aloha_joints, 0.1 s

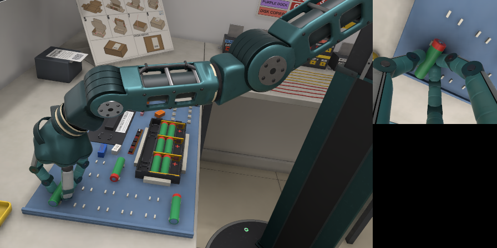R joints 20 47 38 -21 -47 -148, 643 -239 848, 4 -4 -100, -73 68 -6, 13, tips 0 -23 155, 9 5 154, -9 5 154. Torso joints 699. Base. Camera 769 195 1296, -59 -60 -54, -77 62 14
[0.348, 0.827, 0.672, -0.373, -0.818, -2.584, 0.08, 0.000, -0.023, 0.155, 0.009, 0.005, 0.154, -0.009, 0.005, 0.154, 0.699, 0.000, 0.000, 0.000]

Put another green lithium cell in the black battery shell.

[0.347, 0.822, 0.676, -0.371, -0.825, -2.585, 0.00, 0.000, -0.001, 0.144, -0.001, -0.001, 0.148, 0.001, -0.001, 0.148, 0.699, 0.000, 0.000, 0.001]
